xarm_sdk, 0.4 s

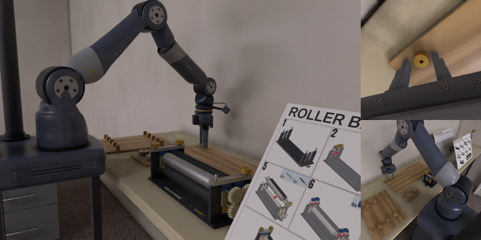R 593 59 29, 0 0 -100, -37 -93 0, 40. Base. Camera -94 -979 337, 48 86 -17, 87 -49 0
arm.set_servo_cartesian([592.6, 59.4, 28.9, -180.0, 0.3, -21.9])
arm.set_gripper_position(313)
base.move(0.0, 0.0, 0.0)

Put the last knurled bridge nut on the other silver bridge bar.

arm.set_servo_cartesian([592.3, 59.0, 29.0, -180.0, 0.3, -21.9])
arm.set_gripper_position(120)
base.move(0.0, 0.1, 0.0)
